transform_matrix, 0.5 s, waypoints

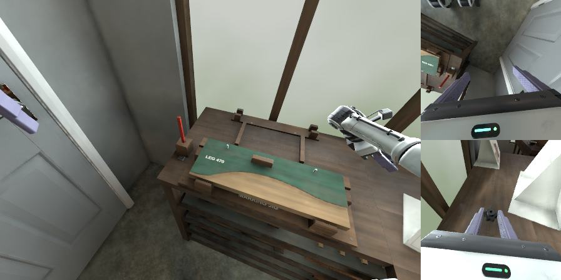R 416 -683 61, -39 -74 -55, -87 49 -4, 40. L 430 351 337, 20 -1 -98, -11 99 -3, 128. Base. Head -9 46. Camera 149 -12 548, 69 -10 -72, -15 -99 0
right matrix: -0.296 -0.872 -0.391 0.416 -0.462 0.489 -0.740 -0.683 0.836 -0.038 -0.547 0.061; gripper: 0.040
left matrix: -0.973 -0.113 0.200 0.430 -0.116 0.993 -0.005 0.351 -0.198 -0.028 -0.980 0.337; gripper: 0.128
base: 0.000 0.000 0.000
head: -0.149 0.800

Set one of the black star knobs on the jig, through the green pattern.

right matrix: -0.734 -0.556 -0.389 0.427 -0.105 0.659 -0.745 -0.695 0.671 -0.506 -0.542 0.085; gripper: 0.030
head: -0.147 0.799
